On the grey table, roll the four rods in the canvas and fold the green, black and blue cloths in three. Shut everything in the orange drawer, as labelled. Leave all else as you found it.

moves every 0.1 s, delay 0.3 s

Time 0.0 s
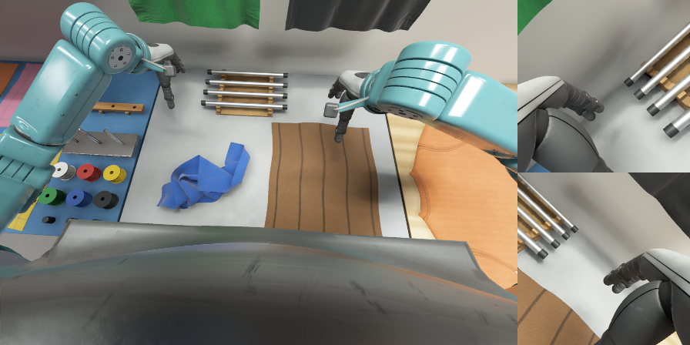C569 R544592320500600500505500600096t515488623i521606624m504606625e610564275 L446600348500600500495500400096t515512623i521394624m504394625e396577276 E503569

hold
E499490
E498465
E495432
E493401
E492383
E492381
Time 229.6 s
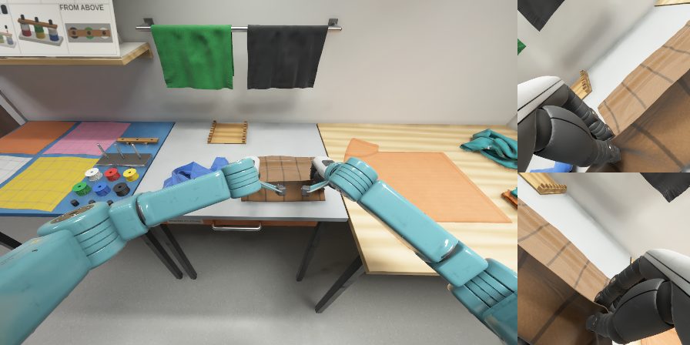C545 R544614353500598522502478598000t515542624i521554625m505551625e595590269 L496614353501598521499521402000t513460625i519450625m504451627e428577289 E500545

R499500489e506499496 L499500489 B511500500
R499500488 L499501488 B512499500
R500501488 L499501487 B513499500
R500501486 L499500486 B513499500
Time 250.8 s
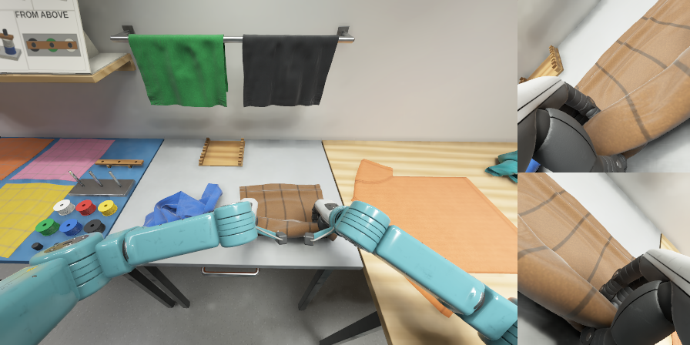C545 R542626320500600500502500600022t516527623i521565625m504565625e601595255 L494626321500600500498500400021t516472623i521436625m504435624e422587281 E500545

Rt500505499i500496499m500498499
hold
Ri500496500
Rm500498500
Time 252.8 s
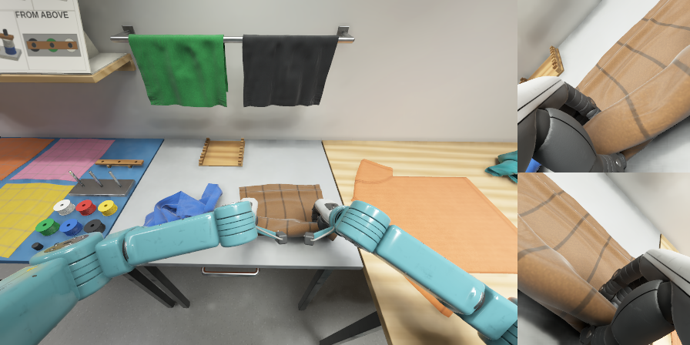C545 R542626321500600501502499600023t515528625i521566625m504566626e601595255 L494625321500600500498500400019t516471623i521437625m504437625e423587281 E500545

Ri500497499
hold
Rm499497499
hold
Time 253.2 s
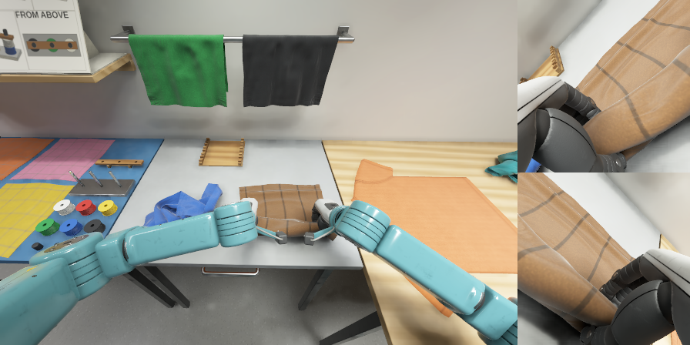C545 R542626321500600501502499600021t515529624i521565626m505565626e601595256 L494625321500600500498500400019t516471623i521437625m504437625e423587281 E500545

hold
hold
hold
hold
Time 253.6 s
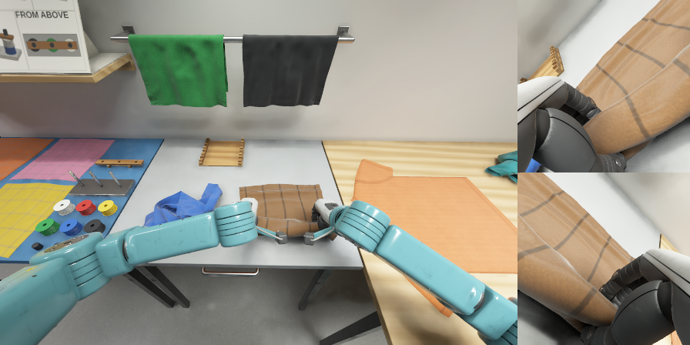C545 R542626321500600501502499600021t515529624i521564625m504565625e601595255 L494625321500600500498500400019t516471623i521438625m504437625e423587281 E500545

Rt500505500
Rm501497499
hold
hold
hold
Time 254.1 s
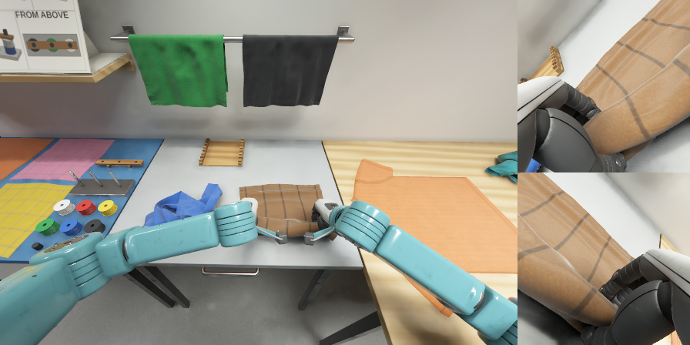C545 R542626321500600501502499600021t515529624i521564625m504564625e601595255 L494625321500600500498500400019t516471623i521438625m504437625e423587281 E500545

Rt500506499
hold
hold
hold
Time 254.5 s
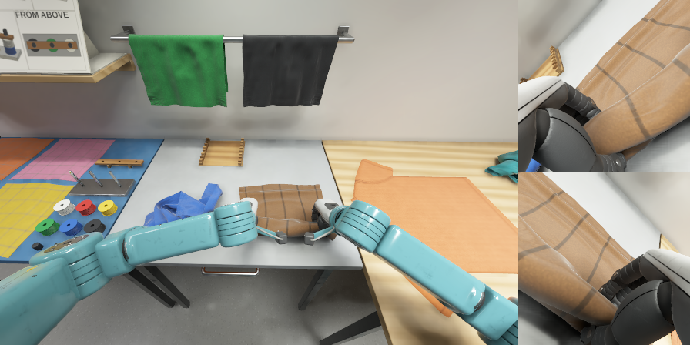C545 R542626321500600500502500600021t515529625i521564625m504564625e601595256 L494625321500600500498500400019t516471623i521438625m504437625e423587281 E500545

Ri499497500
Rt500506498
hold
Rt500505498
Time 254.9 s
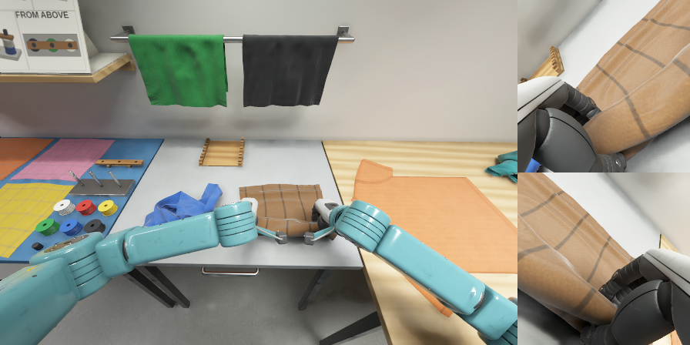C545 R542625321500600500502500600020t515529625i521565625m504564625e601595256 L494625321500600500498500400019t516471623i521438625m504437625e423587281 E500545

Ri500497499
hold
hold
Ri501497499m499498499
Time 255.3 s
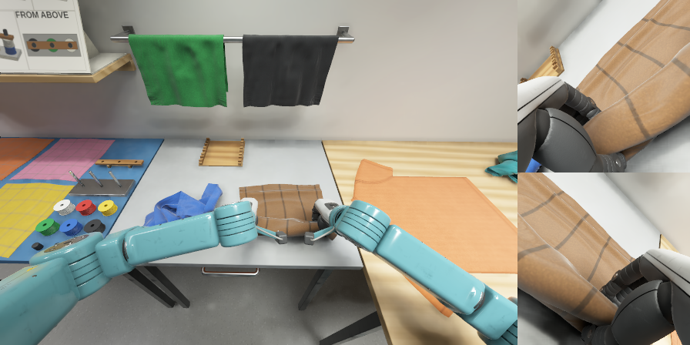C545 R542625321500600501502499600019t515530624i520564626m504564625e601595256 L494625321500600500498500400019t516471623i521438625m504437625e423587281 E500545

hold
Rt500504500
Ri500498499m500498499
hold
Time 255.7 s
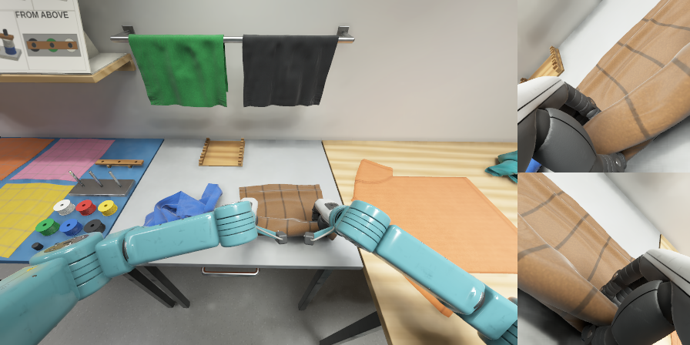C545 R542625321500600501502499600019t515530624i521564625m504564625e601595256 L494625321500600500498500400019t516471623i521438625m504437625e423587281 E500545

hold
hold
Rm501498500
Ri500498500
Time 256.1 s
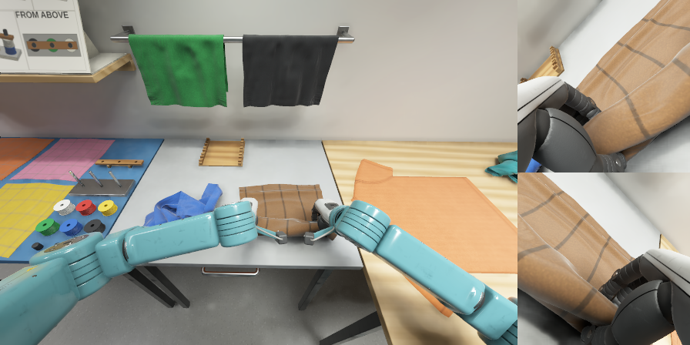C545 R542625321500600501502499600020t515529625i521564625m503564625e601595256 L494625321500600500498500400019t516471623i521438625m504437625e423587281 E500545

hold
Ri499498500
hold
hold
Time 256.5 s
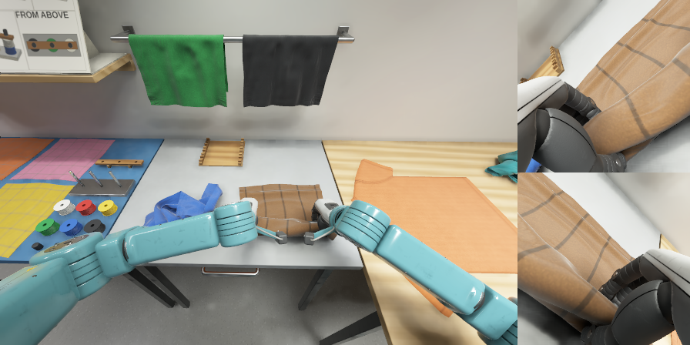C545 R542625321500600500502500600020t515529625i521564625m504564625e601595256 L494625321500600500498500400019t516471623i521438625m504437625e423587281 E500545

hold
hold
hold
hold
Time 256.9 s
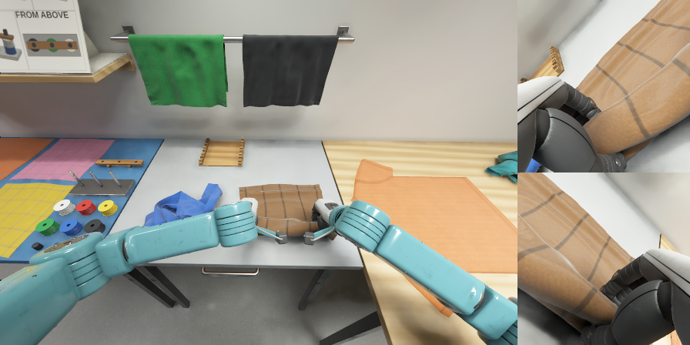C545 R542625321500600501502499600020t515530625i521564625m504564625e601595256 L494625321500600500498500400019t516471623i521438625m504437625e423587281 E500545

hold
Rt501504498
hold
Ri501497499
Rt500504499 Lt500497500
hold
Rt500504500i500498500 Lm500501500
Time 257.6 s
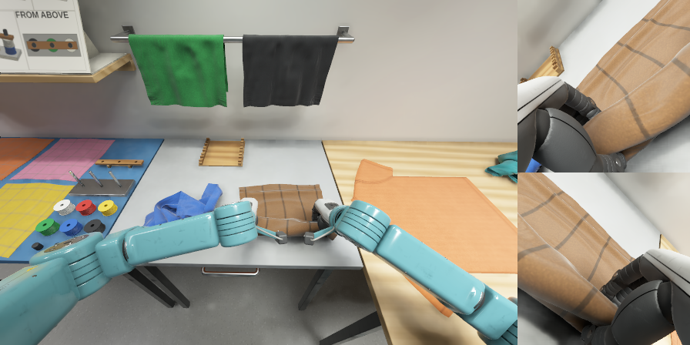C545 R542625321500600501502499600020t515530624i521564625m504564625e601595256 L494625321500600500498500400019t516471623i521438625m504437625e423587281 E500545

Lt500496500i500503500m500502500
Rt500504500 Lt500496499
hold
Rm499499499 Lt500495499i500504499m500503500
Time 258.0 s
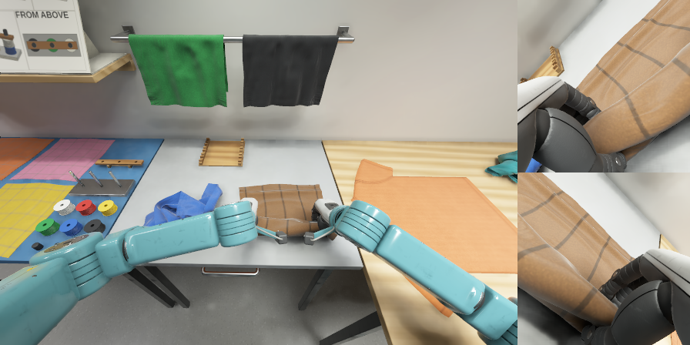C545 R542625321500600501502499600019t515529624i522564625m504564625e601595256 L494625321500600500498500400019t516471624i521438625m504437625e423587281 E500545

Ri499498499
Lt500497499i500503499
Lt500497500
Lt500498500i499501500m500502500
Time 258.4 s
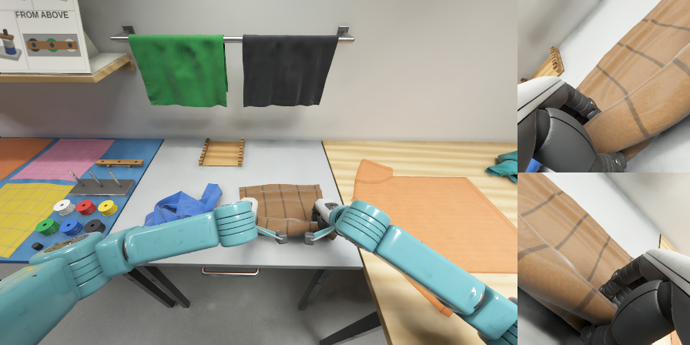C545 R542625321500600501502499600020t515529624i522564626m504564625e601595256 L494625321500600500498500400018t516470624i521439625m504437625e423587281 E500545

Ri500498500 Lt500499500
Rm501498500
Li500501500
hold
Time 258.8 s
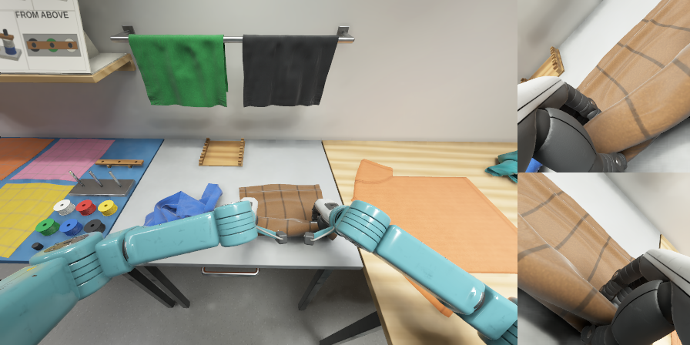C545 R542625321500600501502499600020t515529624i521564625m503565625e601595256 L494625321500600500498500400018t516471624i521439625m504438625e423587281 E500545

hold
hold
Rt500503499
Ri500497499
hold
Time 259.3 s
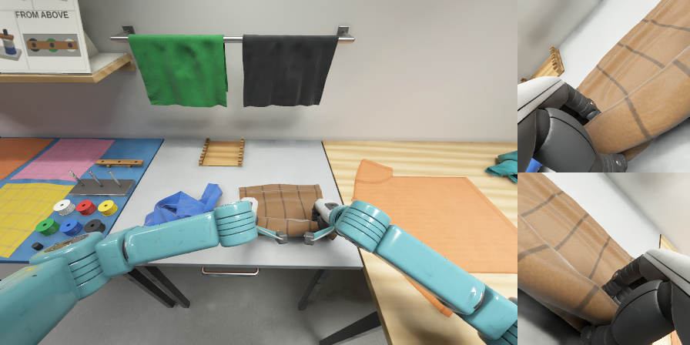C545 R542625321500600501502499600020t515529624i521564626m504565625e601595256 L494625321500600500498500400018t516472624i521439625m504438626e423587281 E500545

Rm500498500 Lt500499500
hold
hold
Rt500504500
Ri500498500
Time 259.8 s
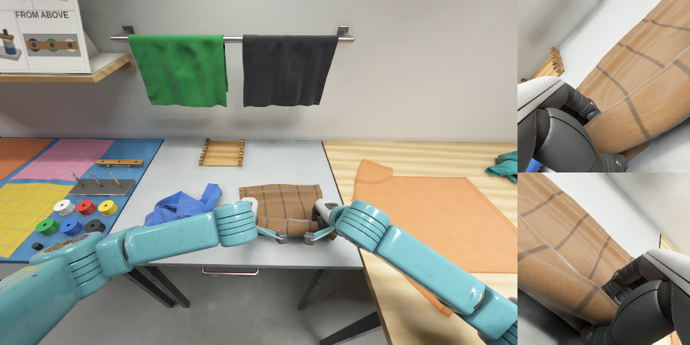C545 R542625321500600501502499600020t515529624i521564625m504564625e601595256 L494625321500600500498500400019t516472624i521439625m504438626e423587281 E500545

hold
hold
Rt501505499
hold
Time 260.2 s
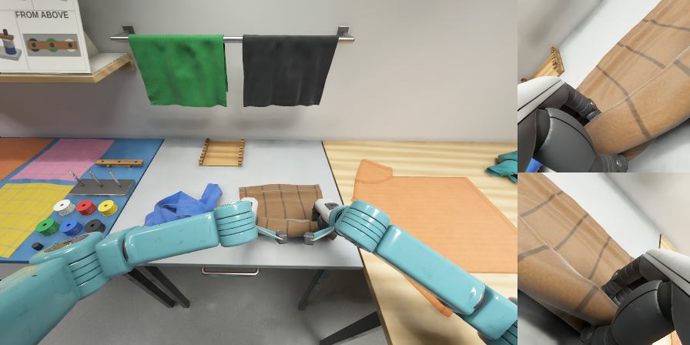C545 R542625321500600501502499600020t515529625i521564625m504564625e601595256 L494625321500600500498500400019t515473625i521440625m504438626e423587281 E500545

Ri500498499m500499499
hold
hold
Rt500505498
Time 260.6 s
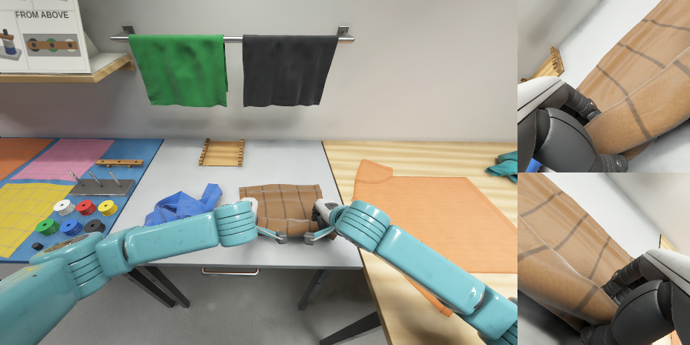C545 R542625321500600501502499600020t515529625i521564626m504564626e601595256 L494625321500600500498500400019t515473625i521440625m504438626e423587281 E500545

hold
hold
hold
hold
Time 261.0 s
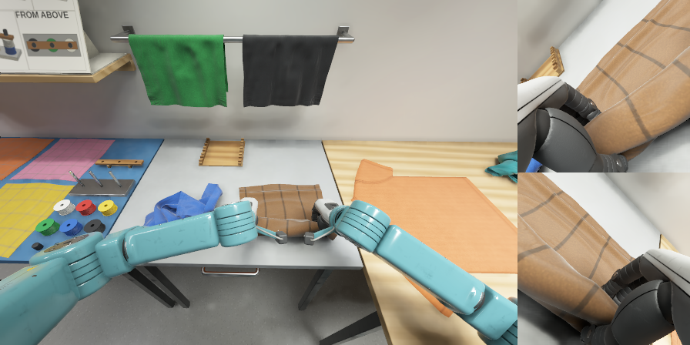C545 R542625321500600501502499600020t515529625i521564625m504565625e601595256 L494625321500600500498500400019t515473625i521440625m504438626e423587281 E500545

Rt500504500
Rm500498500
Ri500498500
Rt500503499
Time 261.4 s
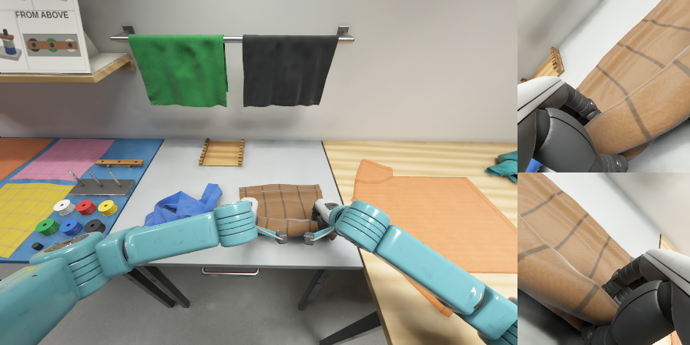C545 R542626321500600501502499600019t515530624i521564625m504565625e601595256 L494625321500600500498500400019t515473625i521440625m504438626e423587281 E500545

hold
hold
hold
hold
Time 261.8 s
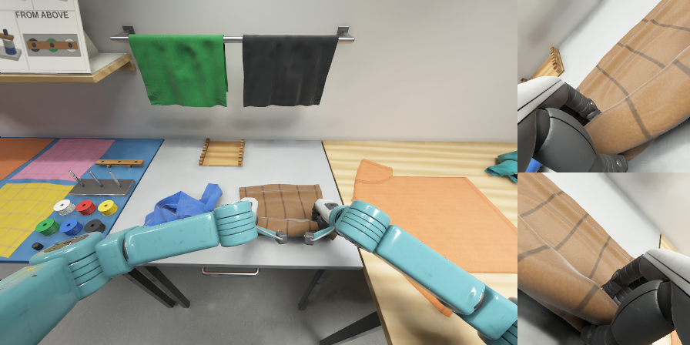C545 R542625321500600501502499600020t515530624i521565626m504565625e601595256 L494625321500600500498500400019t515473625i521440625m504438626e423587281 E500545

hold
Rt500503500
hold
hold
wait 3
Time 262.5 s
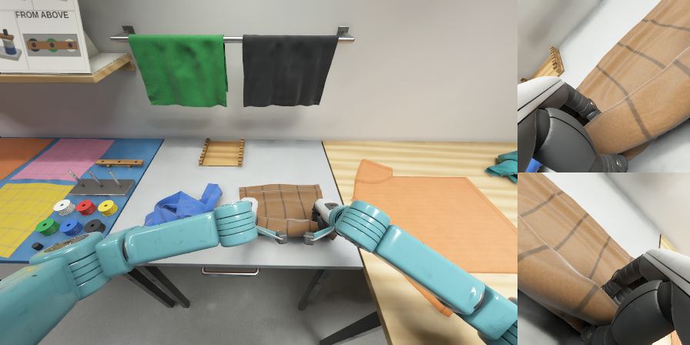C545 R542625321500600501502499600020t515529624i521564626m504564625e601595256 L494625321500600500498500400019t515473625i521440625m504438626e423587281 E500545

Ri499498499
Rt501504499
hold
hold
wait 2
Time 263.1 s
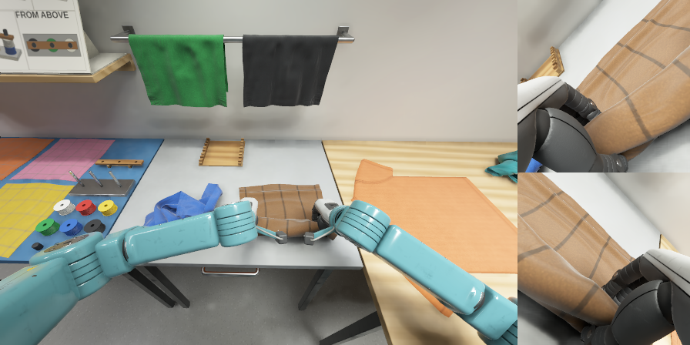C545 R542625321500600501502499600020t515529624i521564625m504564625e601595256 L494625321500600500498500400019t515473625i521440625m504438626e423587281 E500545

Ri501498500
hold
hold
hold
Rm500499499
hold
hold
Rt500503500
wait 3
R500500500i499498499 L500500500500500500500
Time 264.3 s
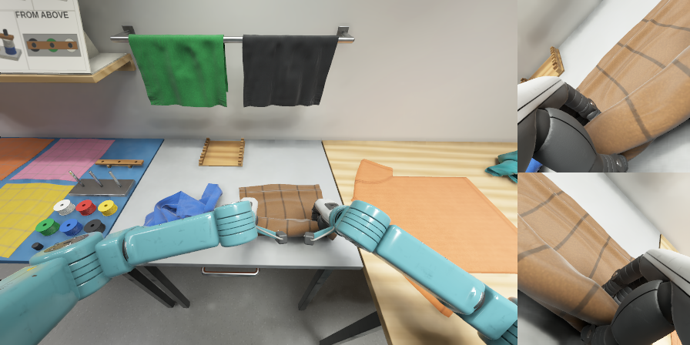C545 R542625321500600501502499600020t515529624i521564625m504565625e601595256 L494625321500600500498500400019t515473625i521440625m504438626e423587281 E500545

Rm500498500
Rt500503499
hold
Ri500499500
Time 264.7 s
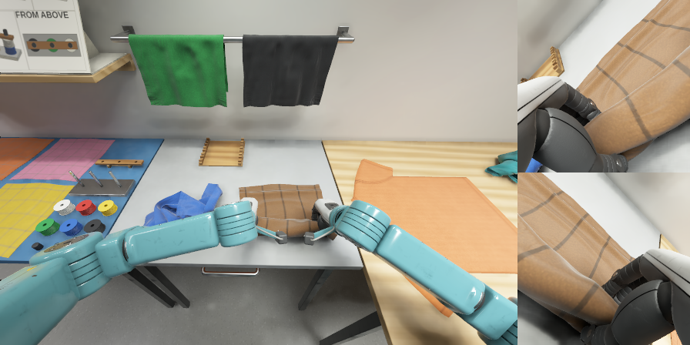C545 R542625320500600500502500600020t515529625i521564625m504564625e601595256 L494625321500600500498500400019t515473625i521440625m504438626e423587281 E500545

R500500500 L500500500
hold
hold
Rt499503499
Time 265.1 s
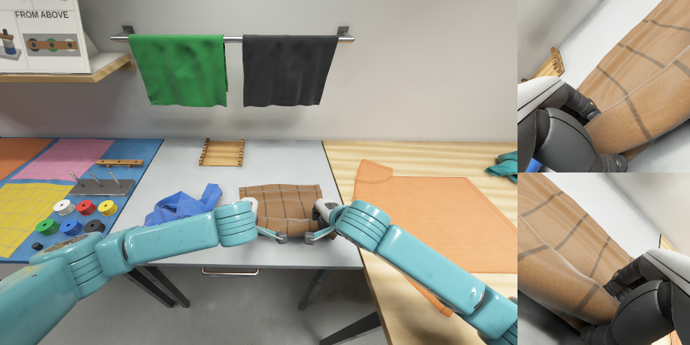C545 R542625320500600500502500600019t515530624i521564625m504564625e601595256 L494625321500600500498500400019t516473625i521439625m504438626e423587281 E500545

R500501500t499500499i501502500m500501500 L500501500
R500502500 L500503500i500498500m500499499
R501503501499500500500t500497499i501505500m500504500 L499504499t499500500i500495501m500496500
Rt500497500i500504501 L499504499499500500500t500502500i500493500m500494500
